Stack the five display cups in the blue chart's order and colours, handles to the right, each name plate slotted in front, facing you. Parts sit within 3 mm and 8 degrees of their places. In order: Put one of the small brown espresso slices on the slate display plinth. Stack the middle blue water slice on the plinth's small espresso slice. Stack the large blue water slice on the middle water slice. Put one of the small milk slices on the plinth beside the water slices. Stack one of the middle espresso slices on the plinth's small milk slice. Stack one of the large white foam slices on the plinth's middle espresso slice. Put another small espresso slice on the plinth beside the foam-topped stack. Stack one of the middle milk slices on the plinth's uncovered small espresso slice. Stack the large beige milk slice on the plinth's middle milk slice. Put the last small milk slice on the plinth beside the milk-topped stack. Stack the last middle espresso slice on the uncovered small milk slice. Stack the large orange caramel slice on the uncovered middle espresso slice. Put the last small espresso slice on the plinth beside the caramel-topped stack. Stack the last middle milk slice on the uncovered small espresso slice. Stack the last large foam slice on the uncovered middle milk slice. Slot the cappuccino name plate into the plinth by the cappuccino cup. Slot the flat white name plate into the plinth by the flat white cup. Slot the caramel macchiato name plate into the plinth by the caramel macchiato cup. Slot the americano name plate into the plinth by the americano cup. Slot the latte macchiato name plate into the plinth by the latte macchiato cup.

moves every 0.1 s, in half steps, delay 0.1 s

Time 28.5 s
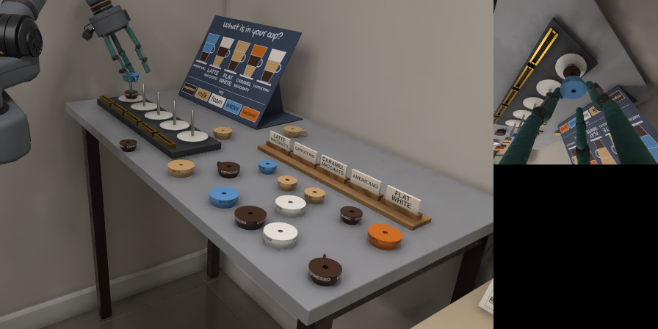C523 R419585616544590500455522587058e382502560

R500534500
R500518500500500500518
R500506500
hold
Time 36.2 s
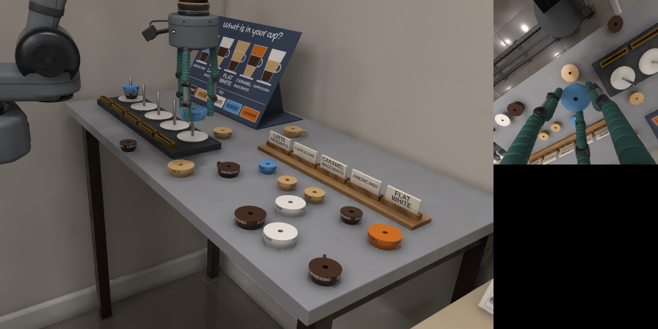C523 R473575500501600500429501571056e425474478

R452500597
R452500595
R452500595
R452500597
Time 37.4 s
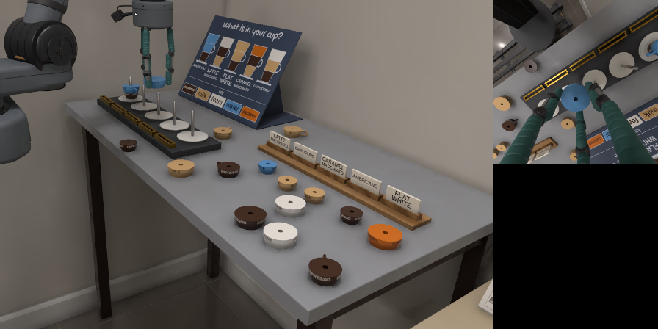C523 R442575563500600499429501571056e414477515

R452500597
R452500595
R452500595
R452500595
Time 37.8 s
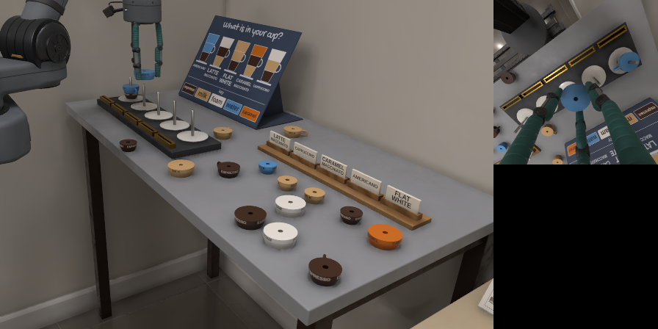C523 R431575584500600499429501571056e410483531

R452502597
R454504596
R456504592
R461504581
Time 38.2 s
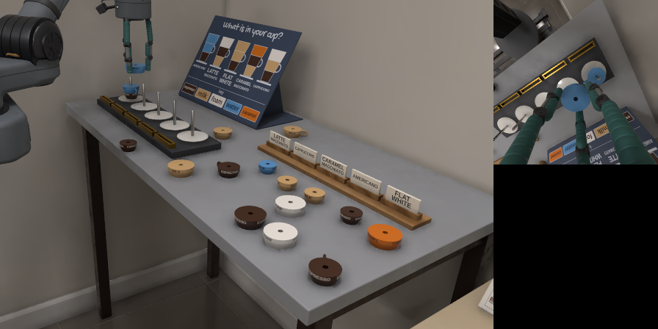C523 R421576605500600499429501571056e405493547

R470508559
R483512538
R493514519
R500516504502500501500
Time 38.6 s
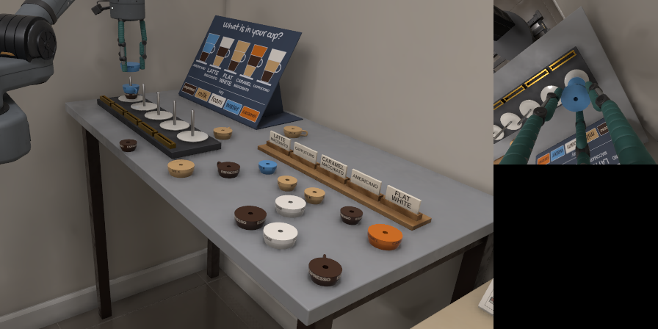C523 R415578616501600500429501571056e401505559

R502510501
hold
R500500500
hold
hold
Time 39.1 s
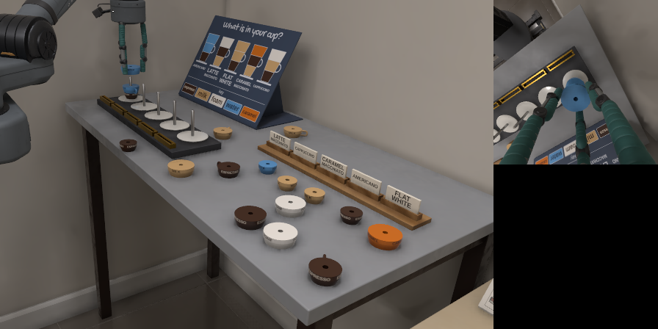C523 R415580616500600500429500571056e401506559

hold
R498506499
R496510500
R497514501
R498520499
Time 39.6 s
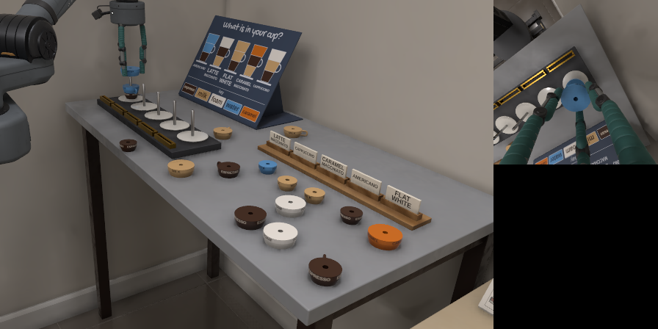C523 R415582616500600500429500571056e401506559

R500530500
R500536500
R500532500
R500520500500500500516
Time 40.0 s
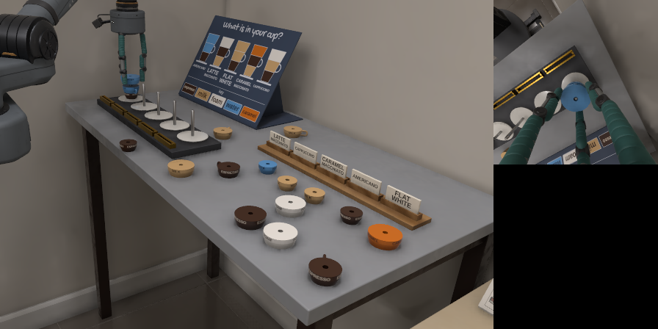C523 R415589616500600500429500571056e401506559

hold
hold
hold
hold
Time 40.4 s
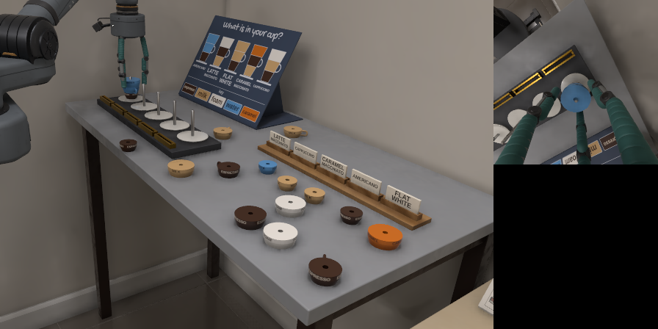C523 R415590616500600500429500571072e401507560

hold
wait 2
R500484500
R504466496500498500485
R522456473
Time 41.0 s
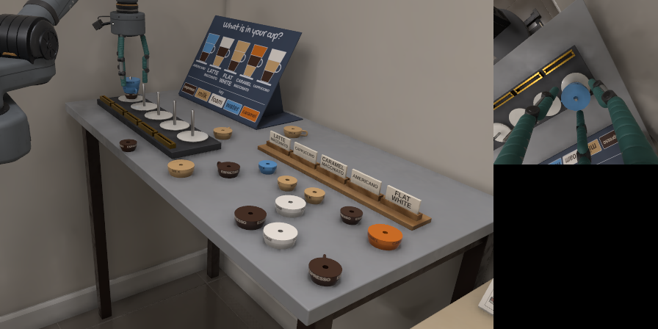C523 R415588616500600500429500571072e401507559

R545456446
R563466424
R567480415
R570490414
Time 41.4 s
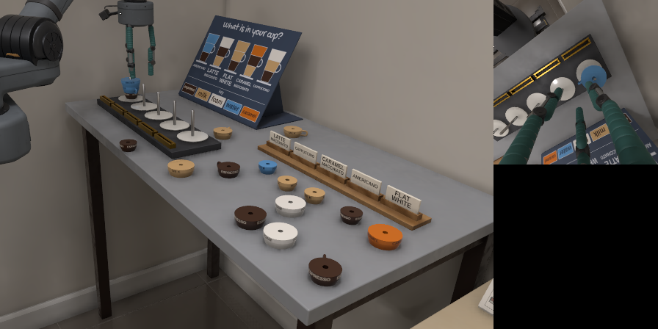C523 R425580604500600501429500570057e406497550

R569494416
R570496414
R570498414
R570500414
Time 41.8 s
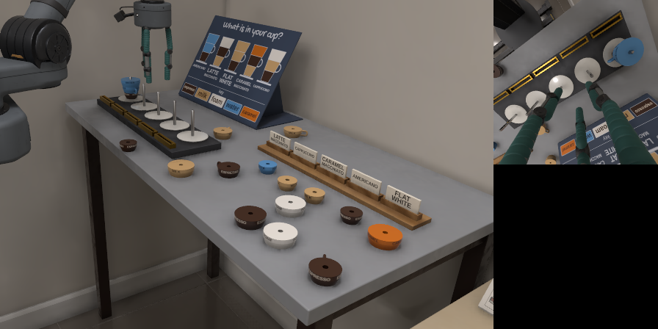C523 R440578585500600501429499570057e414488535

R570500414
R570500414
R570500414
R570500414
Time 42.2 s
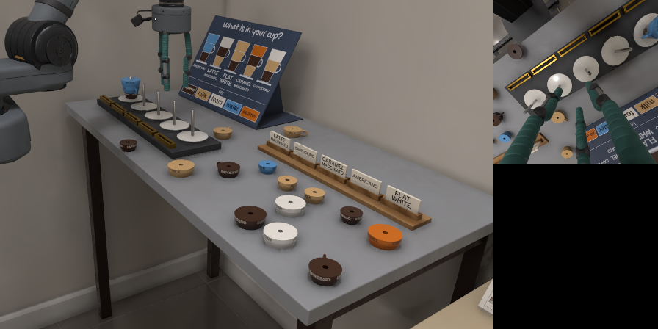C523 R455578566500600501429499570057e422483523

R570500414
R570500414
R570500414
R570500414
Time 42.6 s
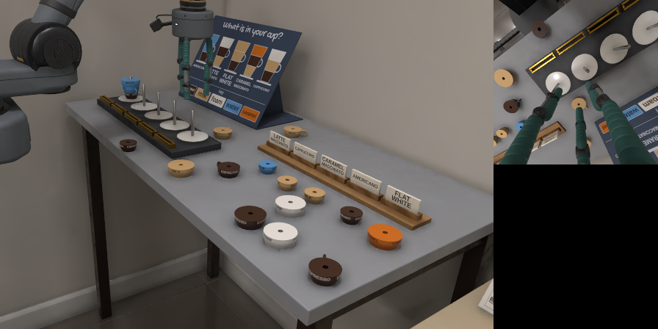C523 R470578547500600500429499570057e430482511

R570500414
R570500414
R570500414
R570500414
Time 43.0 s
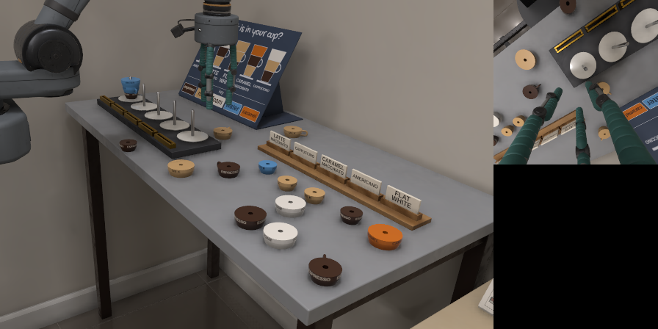C523 R486578528499600500429499570057e438482501

R570502414
R570504414
R570504414
R569506416
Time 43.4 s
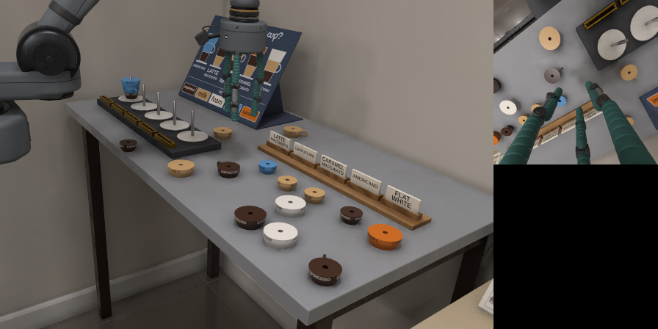C523 R501579509499600500429499570057e448485491

R570508414
R572514415
R568520418
R563532424
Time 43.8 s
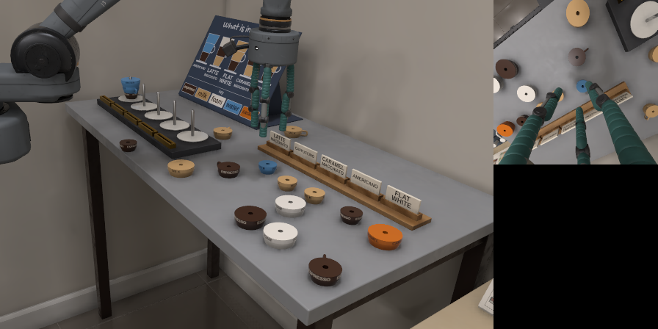C523 R516581491499600500429499570057e459492481

R555540436
R534542459
R516538481
R505530498
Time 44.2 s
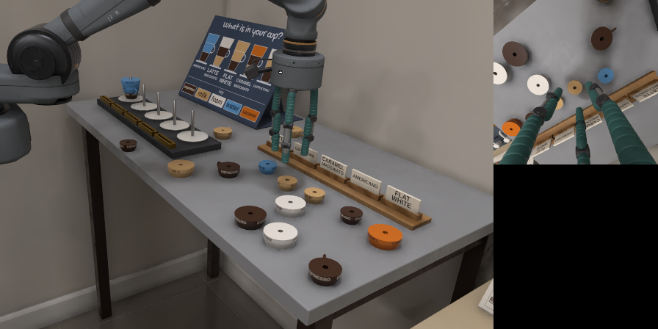C523 R525590478499600500429499570057e469502474

R502522501
hold
R500504500
hold
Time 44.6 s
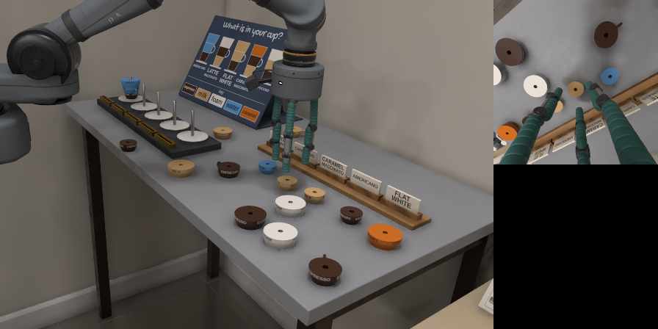C523 R526594478499600500429499570057e470503473

hold
hold
R500514500500502500500
R500530500
R500548500499502497500
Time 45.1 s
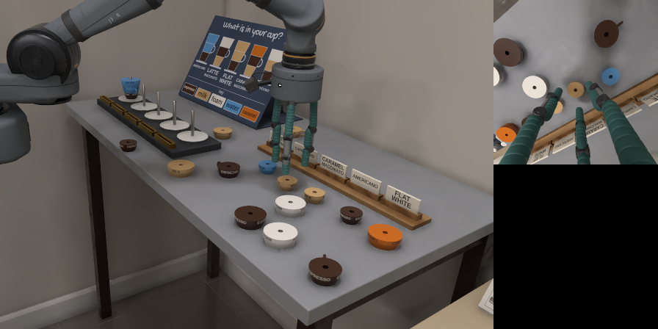C523 R526596478499600500429499571057e470503474

R500556500499500497460
R500544500501500498460
R501526498500500500460
R501510498500500500460
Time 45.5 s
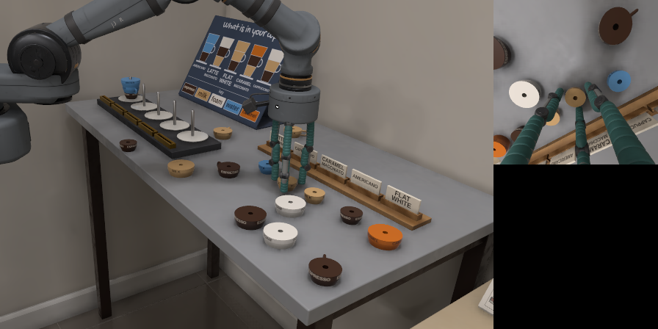C523 R526606478500600500430500571048e472507474

R502504501500500500460
R500502500500500500490
R500502500500500500490
R500502500500500500490
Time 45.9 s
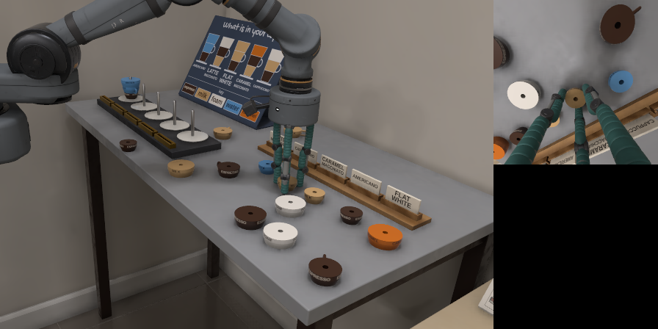C523 R526606478500600500430500571040e472508474

hold
hold
R500484500
R499464502
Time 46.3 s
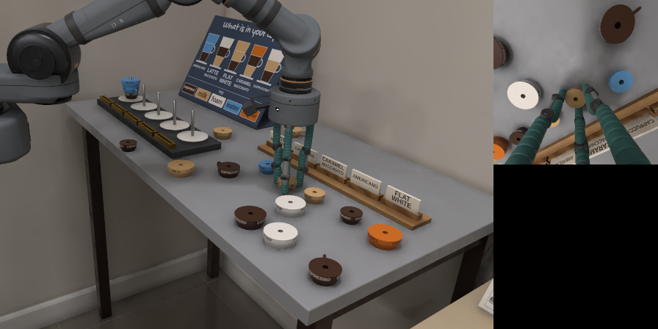C523 R526606478500600500430500571040e472507474

R494434508
R486412515
R472410533
R459422551
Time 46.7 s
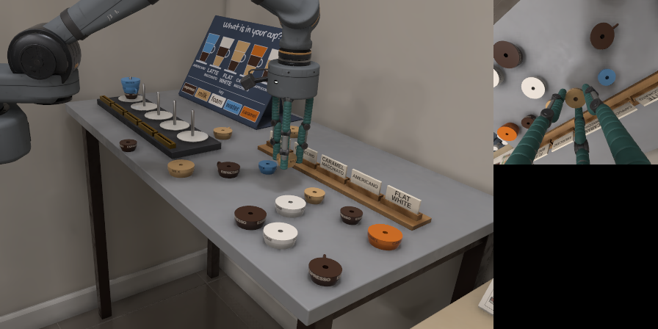C523 R524591481501600500430501571040e468501475

R444438566
R437452576
R433466580
R432478582
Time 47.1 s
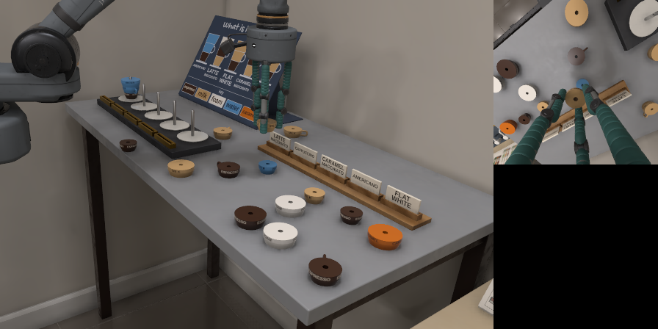C523 R512578495501600500430501571040e457490482

R431486584
R429490583
R429496583
R432498582
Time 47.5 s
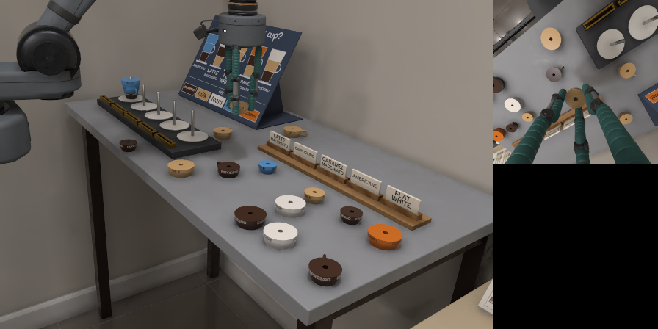C523 R497575514501600500430501571040e446484491

R432500582
R431500584
R429500583
R429500583
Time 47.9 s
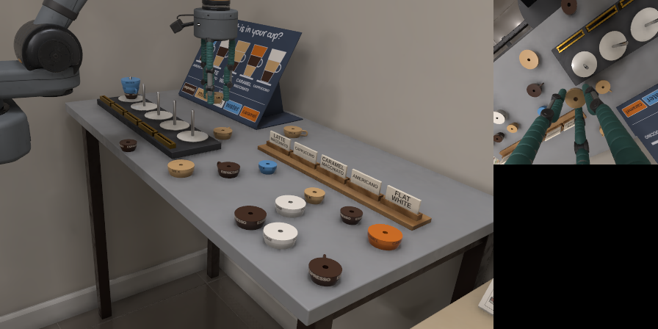C523 R482575532501600500430501571040e436481500

R432500582
R432500582
R431500584
R431500584502500501500
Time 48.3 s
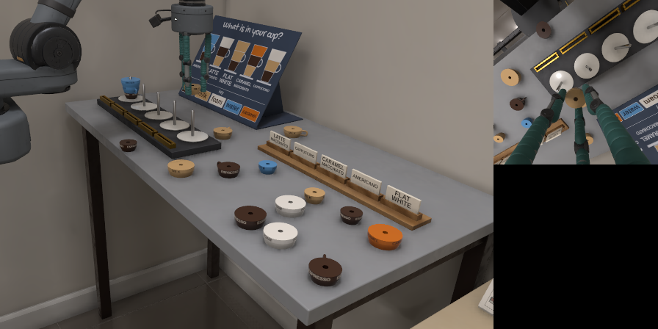C523 R467575550501600499430501571040e428480510

R432500582
R430500581
R431500584
R431502584
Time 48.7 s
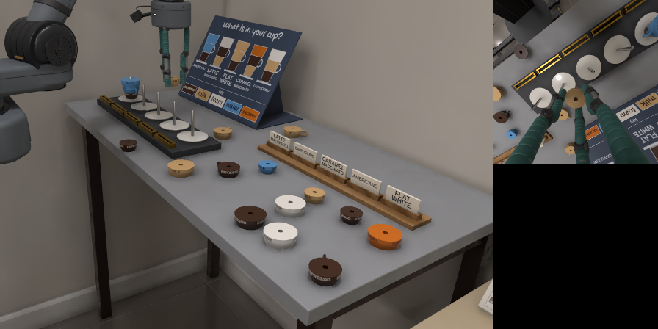C523 R452575568501600500430501571040e421482521

R431502584
R432502582
R435504577
R441506569
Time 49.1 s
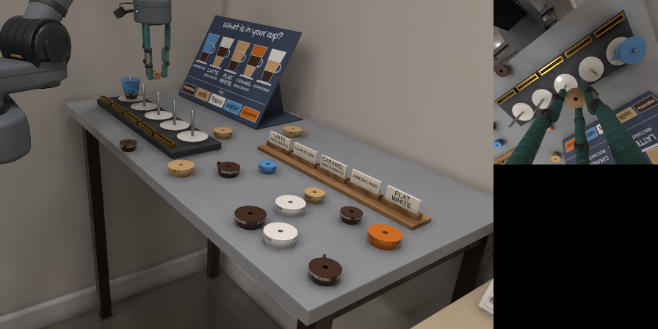C523 R437576586501600500430501571040e414486533

R459510551
R475514532
R491516513
R498516504
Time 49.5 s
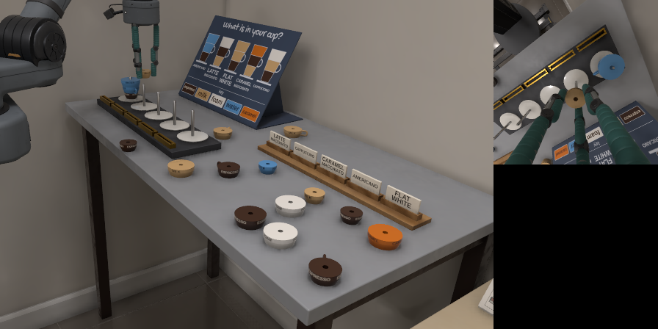C523 R429579596501600500430501571040e409491542

R500510500
hold
hold
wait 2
R501506498
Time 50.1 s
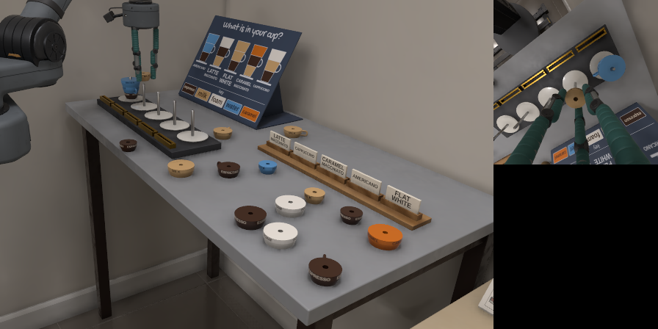C523 R429580596501600500430500571040e409491543

R499510497
R498514499
R500516500
R500526500
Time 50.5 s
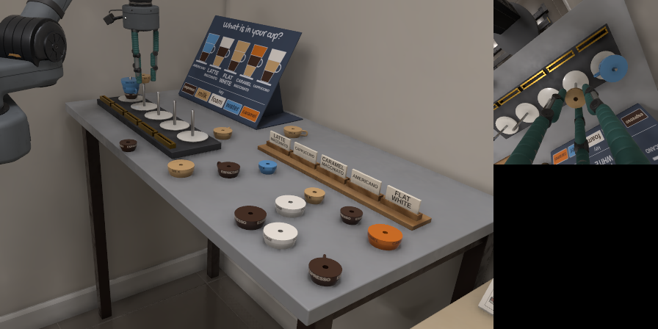C523 R429582596501600500430500571040e409491543

R500534500
R500546500
R500552500
R500552500
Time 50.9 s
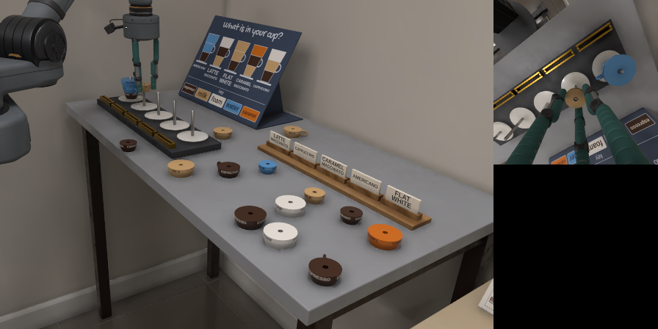C523 R429590596501600500430500571040e410493545

R500546500
R500532500
R500516500500500500515
hold
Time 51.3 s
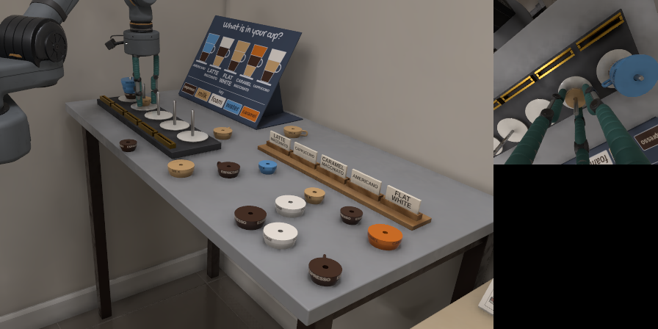C523 R429600596501600500430500571040e411497548

hold
hold
hold
hold
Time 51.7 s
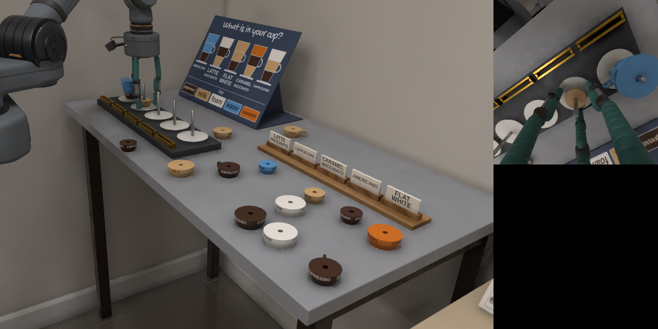C523 R429600596501600500430500571055e411497548

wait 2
R500486500
R501466498
R503438495500504500500
R509418487500508500511
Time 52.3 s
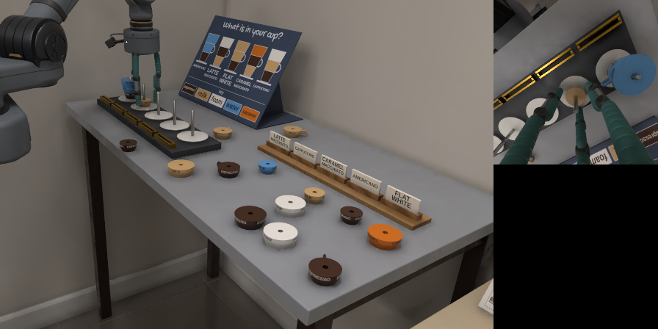C523 R429597596501600500430500571055e411495547

R522420464500512500500
R539436441499516502500
R550462422499518502500
R556484414497518501500
